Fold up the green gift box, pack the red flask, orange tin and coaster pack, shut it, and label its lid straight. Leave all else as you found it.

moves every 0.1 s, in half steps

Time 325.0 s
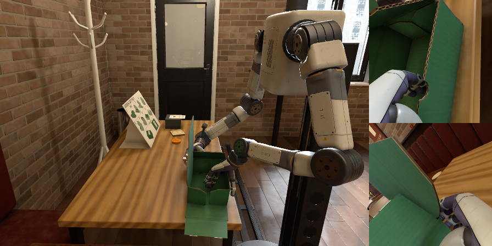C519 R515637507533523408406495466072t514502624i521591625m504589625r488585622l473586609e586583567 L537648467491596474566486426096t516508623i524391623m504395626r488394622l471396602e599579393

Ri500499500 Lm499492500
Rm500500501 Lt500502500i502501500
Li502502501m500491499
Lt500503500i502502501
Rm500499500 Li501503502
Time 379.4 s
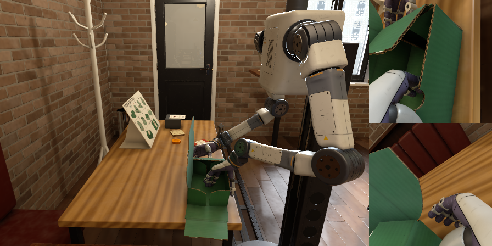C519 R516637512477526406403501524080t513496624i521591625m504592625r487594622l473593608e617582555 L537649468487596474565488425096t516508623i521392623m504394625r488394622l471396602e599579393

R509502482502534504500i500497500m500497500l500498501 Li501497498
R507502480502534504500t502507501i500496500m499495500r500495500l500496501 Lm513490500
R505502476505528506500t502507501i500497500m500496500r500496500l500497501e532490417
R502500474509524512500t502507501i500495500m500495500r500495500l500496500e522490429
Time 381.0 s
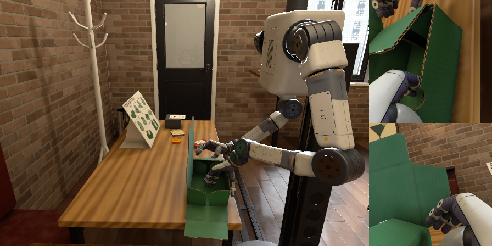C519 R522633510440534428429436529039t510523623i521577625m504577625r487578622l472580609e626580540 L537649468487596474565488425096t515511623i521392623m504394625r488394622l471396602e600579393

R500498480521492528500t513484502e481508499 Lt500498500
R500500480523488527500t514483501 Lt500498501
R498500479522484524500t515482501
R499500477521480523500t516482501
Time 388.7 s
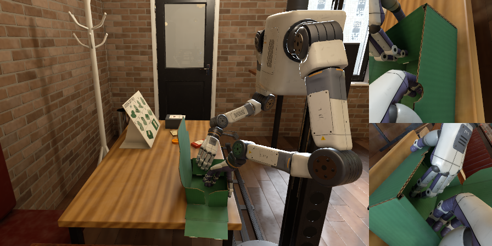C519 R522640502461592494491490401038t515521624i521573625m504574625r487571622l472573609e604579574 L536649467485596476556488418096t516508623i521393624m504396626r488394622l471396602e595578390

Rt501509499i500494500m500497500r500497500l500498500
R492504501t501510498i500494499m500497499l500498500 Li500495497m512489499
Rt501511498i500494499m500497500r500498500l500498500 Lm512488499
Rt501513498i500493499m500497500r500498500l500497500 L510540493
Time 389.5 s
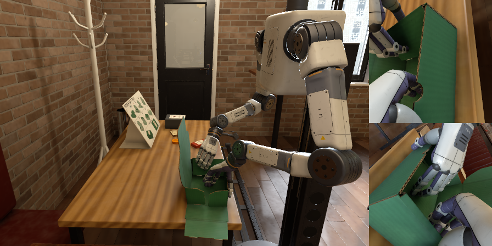C519 R522641503461592495490490401027t515525624i521567625m504567625r488566622l472568609e604579574 L536649467485596475556488418096t516508623i521392623m504395625r488394622l471396602e595578390

Rt501508499i500499500m500501500
Rt501505499i500501500m500502500
Rt500503499i500501500 Lm513487499
Rt500502499i500501500m500502500
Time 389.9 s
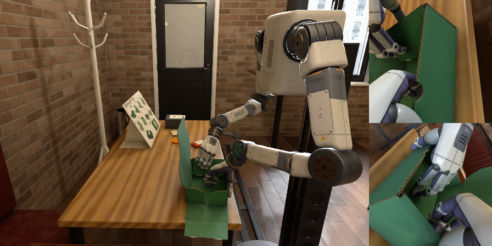C519 R522640502461592495490490401031t515523624i521569625m504568625r488566622l472567609e604579574 L536649467485596475556488418096t516508623i521392623m504395625r488394622l471396602e595578390

Rt500502500
Rt500502500i500501500 Li501496498m512487499
Lm512486499
hold
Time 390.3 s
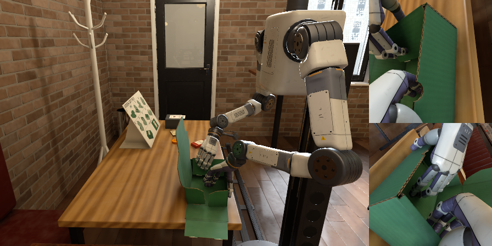C519 R522640502461592495490490401034t515521624i521570625m504570625r488566622l472567609e604579574 L536649467485596476556488418096t516508623i521392623m504395625r488394622l471396602e595578390

hold
Rt500505499i500499500
hold
Ri500498500 Lm512486498
Rt501506499m500499500
Rt501507499 Lm512485498
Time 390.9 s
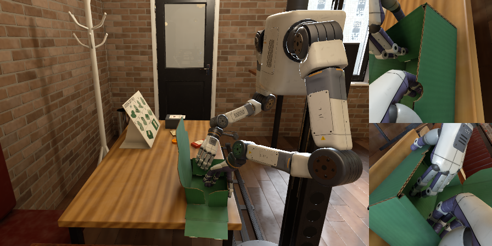C519 R522640502461592495490490401033t516522624i521570625m504569625r488566622l472567609e604579574 L536649467485596476556488418096t516508623i521392623m504395625r488394622l471396602e595578390

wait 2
Rt500505500 Lt499500500i500496498
Ri500499500
R494504501502500501500t501510498i500496499m500499500
R495508504504498508500t502517496i499492498m500497499
R495510506504498511500t502526492i499487497m500495499
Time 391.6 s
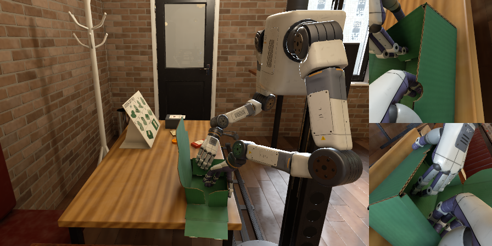C519 R521641502458591496491491401029t516524624i521569625m504568624r488566622l472567609e605579574 L536649467485596476556488418096t515508623i521392623m504395625r488394622l471396602e595578390

R495510506506500512500t503530490i499485496m500494498
R495510504506500512500t503529490i500483496m500494499r500498500l501499500
R495512504506500512500i500482495m500494498l501498500 Li501497498
R495514506503498512500m500493498r500498500
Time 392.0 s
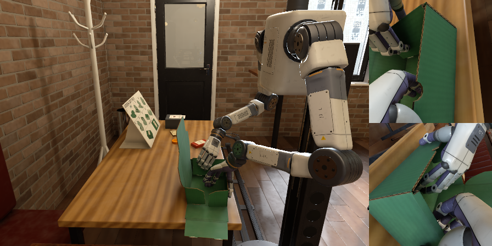C519 R522641504450587499492495400022t515530623i521568625m504565624r488564622l473566609e608579574 L536649467485596475556488418096t515508623i521392623m504394625r488394622l471396602e595578390

R494514508500498513500 Li501497498
R494516511498498513500 Lt500499500
R495516514495498514500
R495516514497498510500
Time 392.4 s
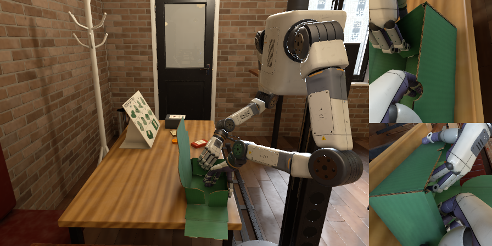C519 R522641504442581496495492400020t515531623i521569625m504565624r488563622l473565609e609577578 L536649467485596476556488418096t515508623i521392623m504394625r488394622l471396602e595578390

Rt504524491i499480494
hold
Rt503522492m501492497
Lt501500500
Li501498498
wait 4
Lt499500500
hold
hold
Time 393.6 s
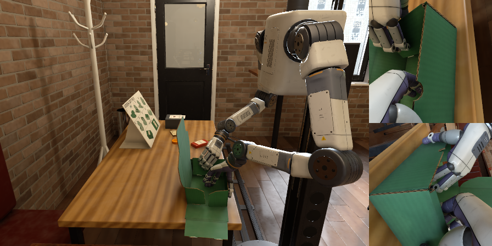C519 R522642505440580495495491401020t515532622i520569625m504566625r488563622l473565609e608576579 L536649467485596476556488418096t516508623i521392623m504394625r488394622l471396602e595578390

R491512508501502496500
R491510506502502491500t504519493i500483495m500492496 Li501498499
R490508503501502488500t503516495i500485496
R492506501501502488500t502511497i500489498m500495498
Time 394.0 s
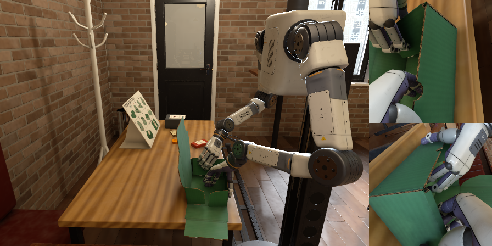C519 R522641504444583496494491401021t515531623i521569625m504565624r488563622l473565609e608577578 L536649467485596476556488418096t516508623i521392623m504394625r488394622l471396602e595578390

R492504501501502488500t500504499i500496499m500498500 Li500498499
R491502498501502488500t500500499i500502500m500502501r500501500l500501500
R491502498500502490500t500499500i500503500m500503501r500503500l500503500
R492500497500502490500t500501499i500501500m500502500r500502500l500502500
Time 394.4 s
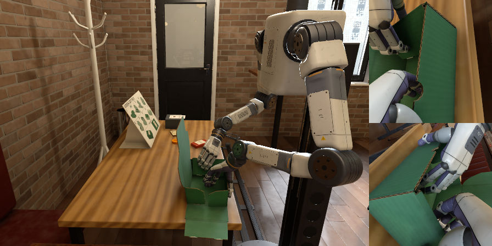C519 R522641504450587497492492401027t515528623i521572625m504568625r488565622l473567609e607578577 L536649467485596476556488418096t516508623i521392623m504395625r488394622l471396602e595578390

R492498497500502490500t500499500i500502500m500503500r500503500l500504500
R492496494498500489500t500494500i500506500m501507500r500510500l500510500
R492494497492498487500t500492500i500507500r500510500
R496490499485498484500t499491501i500508500m500506500r500509500l500508500
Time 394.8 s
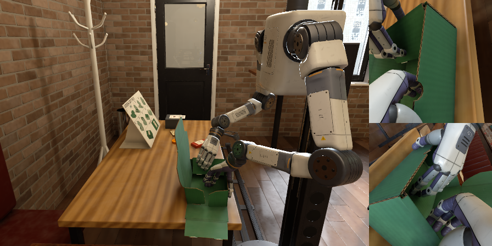C519 R522640502457590494492489401041t515520623i521578625m505574625r488574622l473577609e605578576 L536649467485596476556488418096t516508623i521392623m504394625r488394622l471396602e595578390

R498488503476496482500t499492501i500506500m500504500r500505500l500505500e472488531
R496488505470496480500t500494501i500507500m500505500r500505500l500505500e468486536
R495486506468496479500t500497500m500504500
R495488506468496479500i500501500m500504500r500503500l500503500
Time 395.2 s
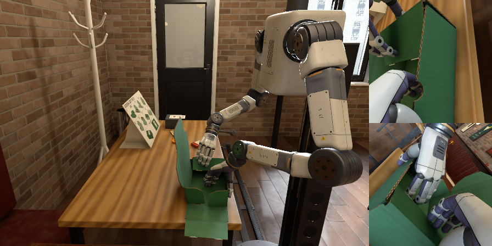C519 R522636502471592474492470405055t515513624i521586625m504580625r487580622l473582609e598576583 L536649467485596476556488418096t516508623i521392623m504395625r488394622l471396602e595578390

R497488508466496482500i500496500
R497490510464496488500m500501500
R498492513463498493500t501502500i501500500r500498500l500497500 Li501498498
R498494513462500494500t501507500i500499500m500499500r500497500
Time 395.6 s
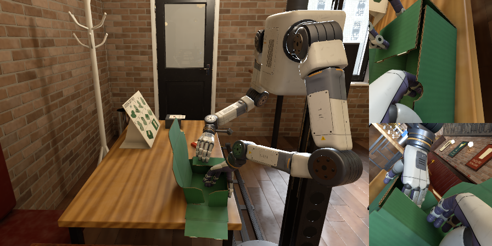C519 R523633503478584450491447415055t515512624i521583625m504582625r487580622l473582609e598575584 L536649467485596476556488418096t516508623i521392623m504395625r488394622l471396602e595578390

R498496513461500496500t501509500i500498500m500498500
R498496516461500496500 Lm512485498
R498496516461498496500t501508499i500497500m500497500r500498500l500498500
R498496513462500494500t500497500m499500500r500502500l500502500
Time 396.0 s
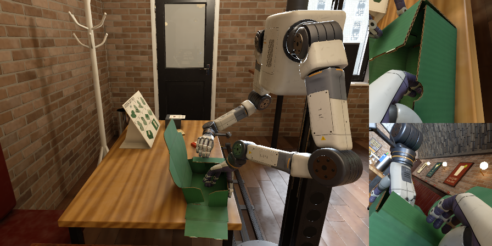C519 R524632506481567428490426433046t515519624i521580626m504579625r487577622l473580609e600579577 L536649467485596476556488418096t516508623i521392623m504395625r488394622l471396602e595578390

R496498512468508496500t500494500
R496500509481508499500t500494500m500501500
R498502503494504498500t500496500
Lt499500500
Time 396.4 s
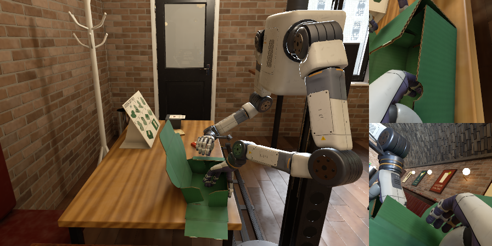C519 R524630507478559422486419443053t514512624i521580626m504580625r487580622l472582609e600580573 L536649467485596476556488418096t516508623i521392623m504395625r488394622l471396602e595578390

hold
R496502502t501500500 L496502502500500500500i501497498
Rt501501500
Rt501502500 Li500498499m502497499
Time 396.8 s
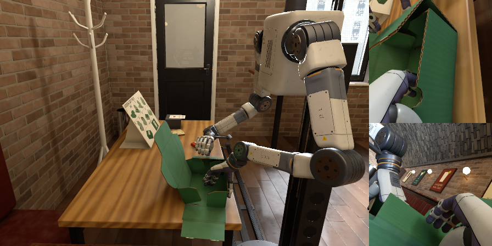C519 R523631507479559422485419443054t515511624i521580626m504580625r487580622l472582609e601581574 L535649467483596478557491418096t515508623i522393624m515380623r488394622l471396602e597578389

Li499500500m494508502
Rt501503500 L501502498m492511503
Lm493512502
R498502499t501503500 Lm496511501
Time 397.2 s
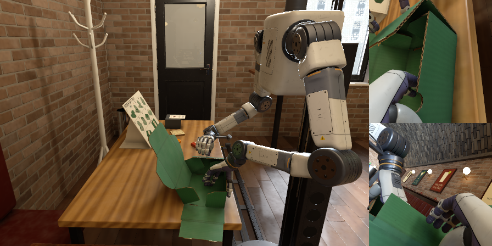C519 R524630507479559422486419443052t515512624i521580626m504580625r487580622l472582609e601580573 L535649467484596476556489418096t515508623i521395624m506391625r488394622l471396602e595578390

Rt500503500 Lm496509500
Rt500503500 Lm496507500
Lm497502500
Rt500503500 Lt501500500m500497500
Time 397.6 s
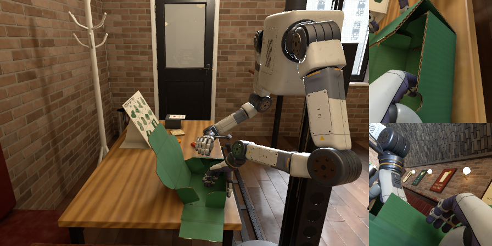C519 R523631507479559422486419443052t515513624i521580626m504580625r487580622l472582609e600580573 L535649467485596476556489418096t515508623i520395624m502398625r488394622l471396602e595578390

Li501498499m502496500
Li502498499
Lm501498500
Lm500499500
hold
Lt500500501
Rt499502500
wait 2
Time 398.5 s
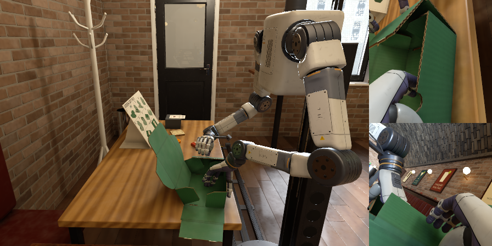C519 R523631507479559422486419443051t515514625i521580626m504580625r487580622l472582609e600580573 L535649467484596476556489418096t516509623i521395624m504394625r488394622l471396602e595578390

Lt499499500
Lt499499500i502496498
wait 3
Li502496498
hold
Li502495498
Li502495497
Rt500502499 Li502494497
hold
hold
Li502494497
hold
Rt500501501 Li502494497
Lt501500500i502494497
hold
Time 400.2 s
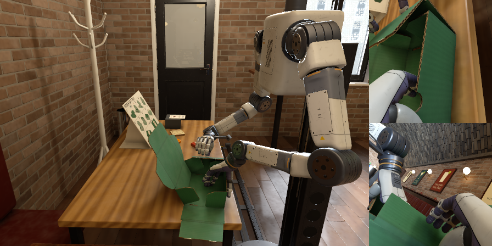C519 R523631507479559422486419443051t515514625i521580626m504580625r487580622l472582609e600580573 L535649467485596476556489418096t516508624i522392623m504393625r488394622l471396602e596578390

Rt501501500
hold
Li501495497
Lm501501500
Lt499500499
Lt499500500
Lm501501501
Lt499500500i500495497
hold
Rt501500500 Li500496498
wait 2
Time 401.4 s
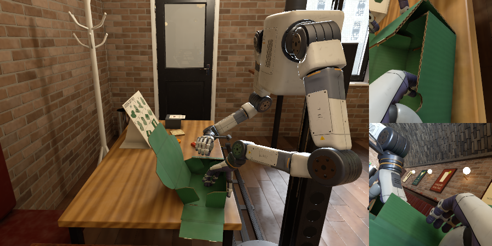C519 R523631507479559422486419443051t515514624i521580626m504580625r487580622l472582609e600580573 L535649467484596476556489418096t515508623i521392623m504394626r488394622l471396602e596578390

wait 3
Lm501500500
hold
Rt500500499
Rt500500499 L500498500i500497498
Rt499500500 L498494499498496496500t501500500m500499500
Rt500500501 L497490498493486492500
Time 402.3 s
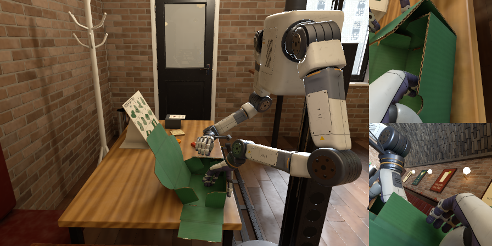C519 R523631507479559422486419443052t515513624i521580626m504580625r487580622l472582609e600580573 L535648467487596475558487419096t516508623i521393624m505394626r488394622l471396602e595578390

L495490496488476489500i500498499m499500500
L497490498487472488500i500501500
Rt501502500 L496490495485470486500t499503500
L496490495485470486500t499504500
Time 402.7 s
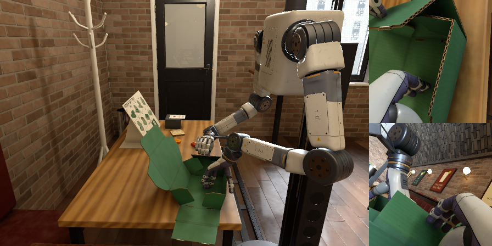C519 R523631507479559422486419443051t515513625i521580626m504580625r487580622l472582609e600580573 L535646465502593464571474435096t516510623i521397625m504394626r488394622l471396602e596581397

L496494495488474489500
Rt500501500 L497504498
L498516499497496498500
L500522500
